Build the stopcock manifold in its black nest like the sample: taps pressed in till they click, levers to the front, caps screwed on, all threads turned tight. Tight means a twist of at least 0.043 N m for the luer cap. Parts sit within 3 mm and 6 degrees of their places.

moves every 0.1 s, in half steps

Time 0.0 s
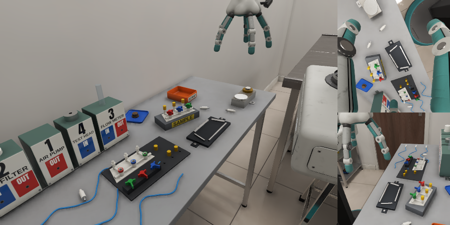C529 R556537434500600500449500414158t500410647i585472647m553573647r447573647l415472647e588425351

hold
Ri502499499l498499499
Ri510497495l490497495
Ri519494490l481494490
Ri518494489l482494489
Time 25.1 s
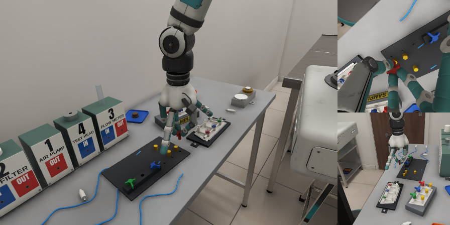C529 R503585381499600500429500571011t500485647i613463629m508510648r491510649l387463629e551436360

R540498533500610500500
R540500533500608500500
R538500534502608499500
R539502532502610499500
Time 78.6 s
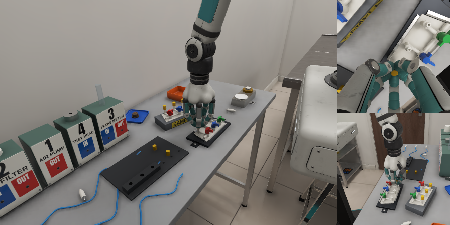C529 R520597408499600500550500413009t500489646i512497646m508511648r493511647l489497647e552442379

R502498499t501507496i489505493m493490494r508490494l509504494
Rt501507496i488506493r508490493l510504494
Rt501507496
Rt501507496
Rt501507496m493491494
hold
Rt501506497i490505494r507491495l508503496
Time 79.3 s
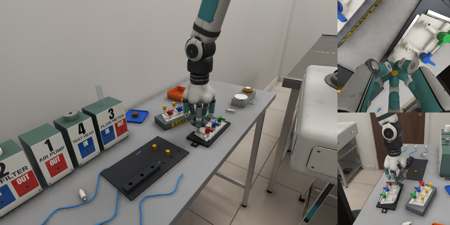C529 R520597408499600500550500413008t500489646i512497647m508511648r493511647l489497646e552442379

R502500499500530500500t501506497
R503500501500570500500i489505493r507491494
R503500501500594500500t501507496l509503495
R503500501500600500500t501508496i488506492m493490493r508490492l510504494
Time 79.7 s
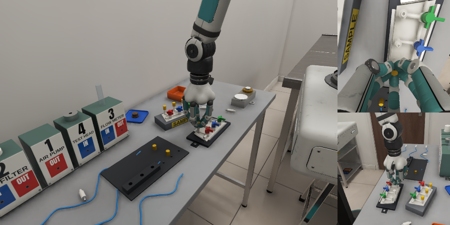C529 R520597408500600500499500400008t500489647i512497647m508511648r493510647l489497647e552442379

R504500499500602500500t501508495i487506491m492489493r509489492l511504493
R504500499500602500500t501509495i486506491l512504493
R504500499500600500500t501509495r509488492
R502500499500600500500t501509495
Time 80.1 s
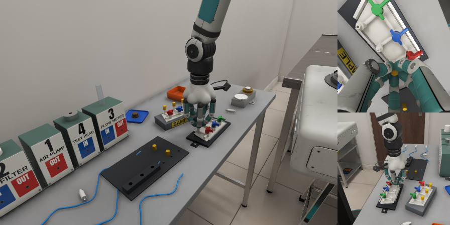C529 R520597408500600500430500428008t500489646i512497646m508511648r493510647l490497647e552442379

R502500499500602500500t501509495
R504500499500602500500
R504500499500602500500
R502500499500602500500
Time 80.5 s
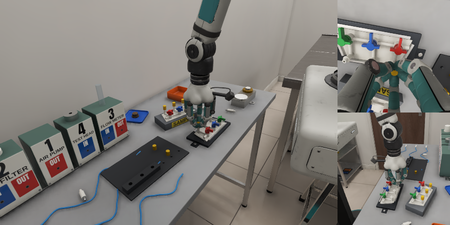C529 R520597408500600500400500497008t500489646i512497646m508511648r493510647l490497647e552442379

R502500499500602500500t501508495i486507491m493490494r509488491
R502500499500604500500
R501500497500606500500
R501500497500606500500t501508495m492489493
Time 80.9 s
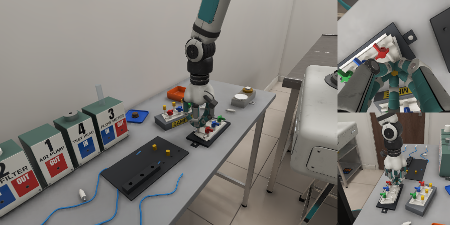C529 R520597408500600500427500569008t500489646i512497646m508511648r493510647l490497647e552442379

R502500499500606500500
R502502499500606500500
R501500497500606500500
R501500497500606500500t501508496m493490494l511505493
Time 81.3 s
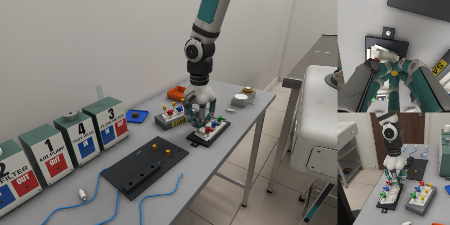C529 R520597408501600500499500600008t500489646i512497646m508511648r493510647l490497647e552442379

R502502499500606500500
R500500500500606500500
R500500500501606502500
R500500500501604502500t501508495r510488491l511504493
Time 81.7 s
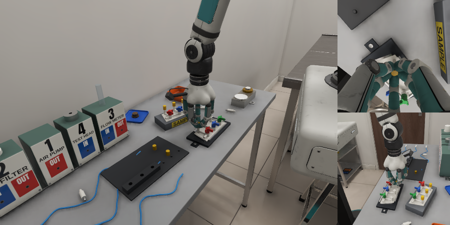C529 R520597408500600500571500571008t500489646i512497646m508511648r493510647l490498646e552442379

R501500502500604500500
R501500502500606500500t501508495
R503500501501606502500t501508496m492489493
R503500501501606502500t501508496m492490493
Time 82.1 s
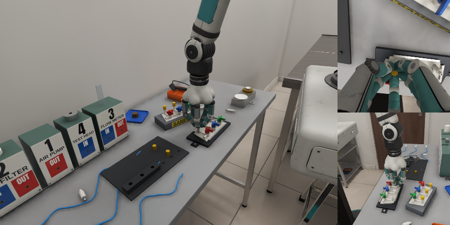C529 R520597408500600500600500499008t500489646i512497646m508511648r494510647l490497646e552442379

R503500501500606500500t501508495
R502500499500578500500t501508495
R502500499500534500500t501508495
R502500499500508500500t501508496
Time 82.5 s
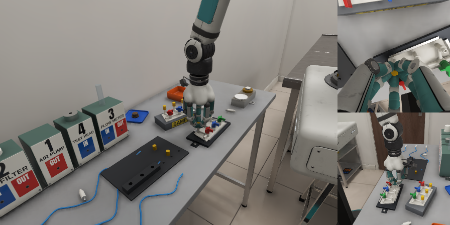C529 R520597408500600500589500455008t500489646i512497646m508511648r494510647l490497646e552443379

Rt501507496i488506492m494491494r508489492l509503494
Rt501505497i490505494m494492495r507491494l507503496
Rt501503499i495502497m497496498r504496497l504501498
R502500499501496502500t500501500i499500500m499500500r501500500l501500500
R502500499500494500500t500500499i501500500m500501500r500501500l499500500
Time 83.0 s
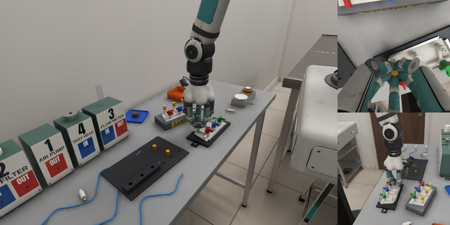C529 R520597408500600500590500456010t500489647i513496647m508512648r493511647l489497647e552442379

R502500499500492500500t500499500
R502500499498480501500t500499499i501500499m500501499r500501499l499500499
R504500499498462501500t500498499i501500499m501501499r499501499l499500499
R504498501500438500500t500496500i504499500m503503500r497503500l496499500
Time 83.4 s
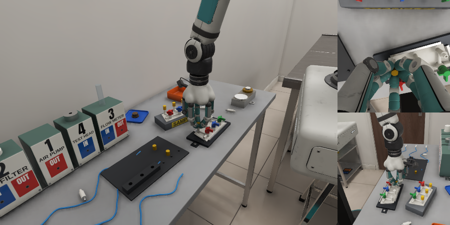C529 R520598408500600499596500471013t500487646i514496646m509513648r492512647l488497646e552443379

R503498501501414502500i503499500r498503500
R502498499501400502500t500498500i502499500
R504498499500398500500i500499500m500500499r499500500l499499500
R504498499500396500500m499499499
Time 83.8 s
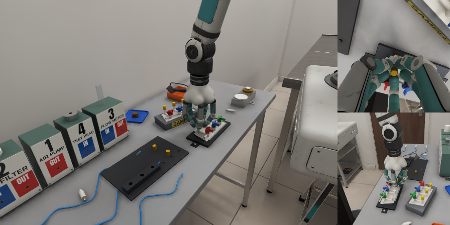C529 R520597408500600499592500540019t500484646i517495646m511515648r490515647l484496647e552442379

R503500501500394500500
R503500501500392500500t500499501m499499499
R502498499500392500500
R502498499500392500500
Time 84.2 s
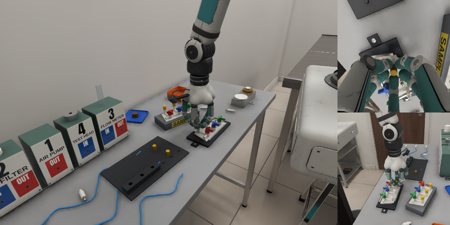C529 R520598408501600500534500594019t500483647i517495646m510514647r490514647l484495646e552443379

R502498499500392500500
R502498499500394500500
R502498499500396500500
R502500499500396500500
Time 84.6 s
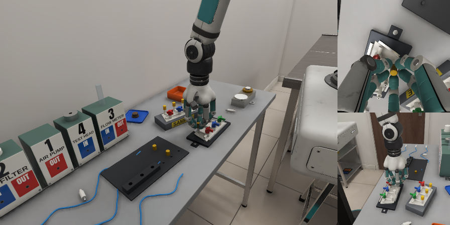C529 R520597408501600500456500590019t500483647i517495646m510514646r490514647l484495646e552442379

R502500499500396500500
R503498501500398500500
R503498501500398500500
R502498499500398500500
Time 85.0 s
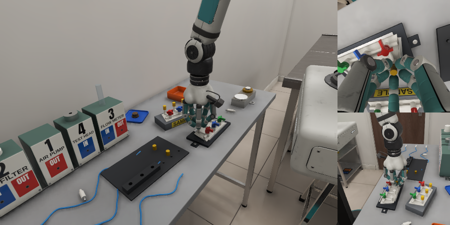C529 R520597408500600501406500533019t500483647i517495646m510514646r490514647l484495646e552442379

R502498499500396500500
R502498499500404500500
R502500499500440500500
hold
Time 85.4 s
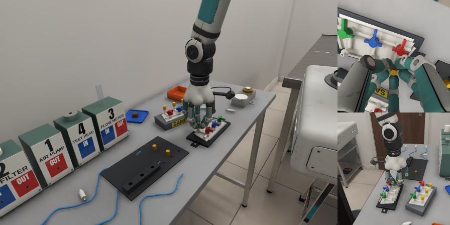C529 R520598408500600500405500470019t500483647i517495646m510514646r490514647l484495646e552442379

hold
hold
R503498501500502500500t500504500i497501500m498497500r502497500l503501500
R503498501500504500500t500506500i496501500m497496500r503496500l504501500
R502498499500506500500t500506500i495501500m497496500r503495500l505501500
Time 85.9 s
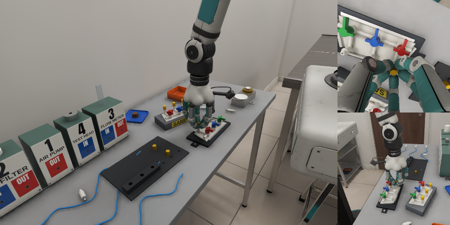C529 R520598408500600500405500470013t500486647i515495647m509512647r491512647l486496647e552442379

R502498499500506500500t500506500i495502500m497496500r503495500l505501500
R502498499500510500500t500501499i495502500m500499500r504495500l501500500
R502500499500520500500t500505497i496501497m497496497r503496497l504501497
R502500499500552500500t500508495i492503494m494492494r506492493l509503494
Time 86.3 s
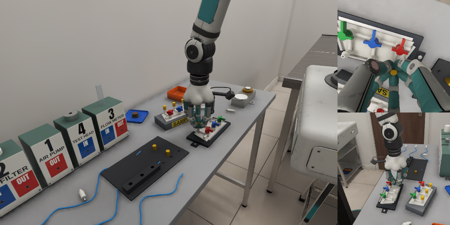C529 R520597408500600500402500479010t500487648i512496648m508511647r493510648l488496647e552442379

R502500499500584500500t500511494i488504492m492489492r508489491l513504492
R502500499500598500500r507489492
R502500499500602500500
R502500499501604502500
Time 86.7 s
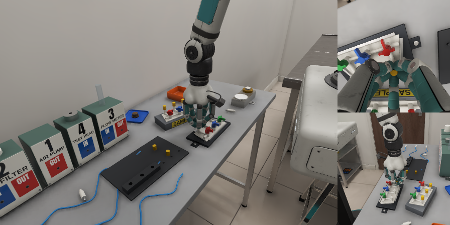C529 R520598408501600500411501546008t500488647i512496646m507510646r493510647l489497646e551443379

R502498499501606502500
R502498499500608500500
R502500499500608500500
R502500499500606500500
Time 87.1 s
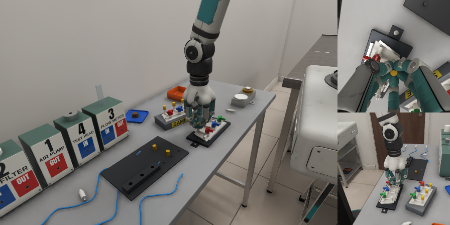C529 R520598408501600500472500596008t500488647i512496646m507510646r493510647l489497646e551443379

R502498499500606500500
R502500499500608500500
R503500501501608502500
R503500501501606502500l511502494
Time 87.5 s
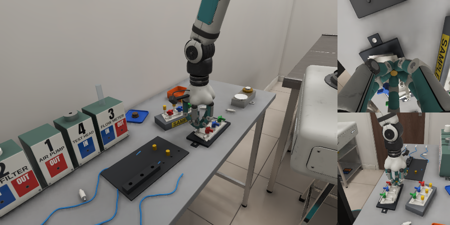C529 R520598408500600500550500586008t500488647i512496646m507510646r493510647l489497646e551443379

R502500499500606500500
R502500499500608500500
R502500499500606500500
R502500499500602500500
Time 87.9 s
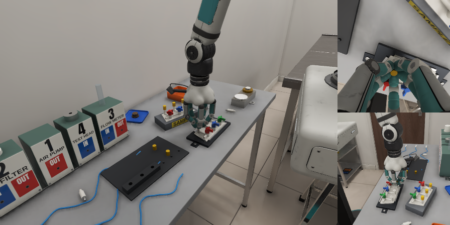C529 R520598408500600499597500524008t500488647i512496646m507510646r493510647l489496646e552443379

R502500499500602500500
R502500499500602500500
R502500499500572500500
R502500499500530500500
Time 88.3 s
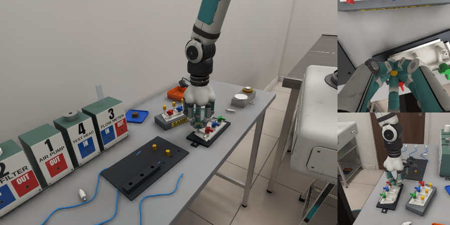C529 R520598408500600499590500457008t500488647i512496646m507510646r493510647l489496646e552443379

hold
hold
R502498499500496500500t500507496i492503495m495493495r504493495l507502496
R502498499500494500500t500502499i498501499m499498499r501498499l502500499
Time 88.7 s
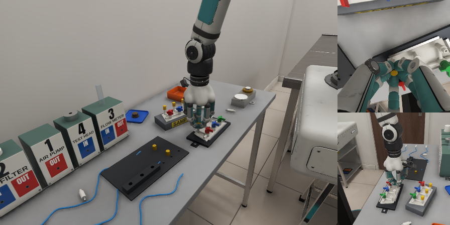C529 R520598408500600499589500455008t500488647i512496646m507510646r493510647l489496646e552443379

R502498499500494500500t500499500i501500500m501500500r500501500l499500500
R502498499500490500500m501500500
R502498499500474500500t500499500i501499500m500500499r500500499l499500500
R502498499500452500500m500501500r500501500
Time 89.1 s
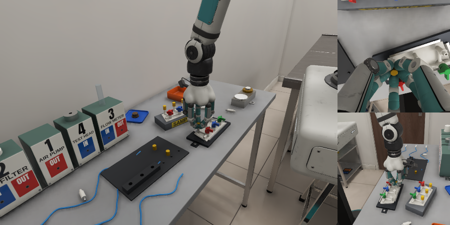C529 R520598408500600500594500466011t500486648i514496647m508511647r492511647l487496647e552443379

R502498499501426502500t500496500i503499500m502503500r498503500l496499500
R503498501501406502500m503503500r498503500
R503498501500398500500m502502500l498499500
R502498499500396500500t500499499m501500500
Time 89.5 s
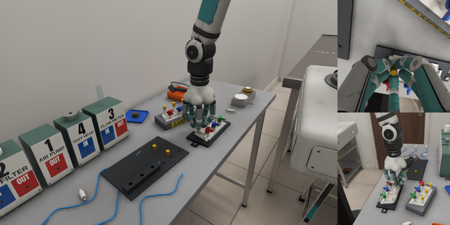C529 R520598408500600500596500530018t500483647i516495647m510514647r491514647l484495646e552443379

R502498499500396500500t500500499
R502498499500396500500
R502500499500396500500
R502500499500396500500
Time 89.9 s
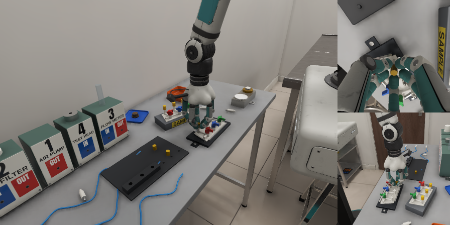C529 R520598408500600500546500589018t500483647i517495647m510514647r490514647l484495646e551443379

R503498501500394500500
R503498501500394500500
R502498499500396500500
R502498499500396500500
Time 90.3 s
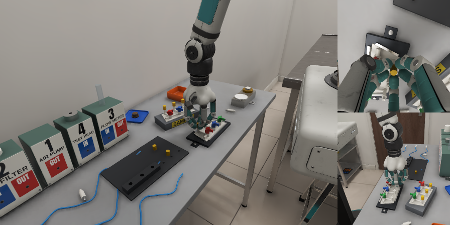C529 R520598408500600500469500595018t500483647i517495647m510514647r490514647l484495646e551443379

R502498499500396500500
R502500499500396500500
R502500499500396500500
R502498499500396500500
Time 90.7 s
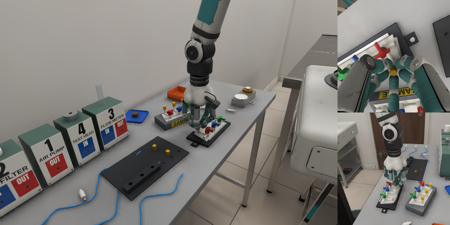C529 R520598408500600500411500545018t500483647i517495647m510514647r490514647l484495646e551443379

R503498501500394500500
R503498501500394500500
R502498499500406500500
R502498499500444500500
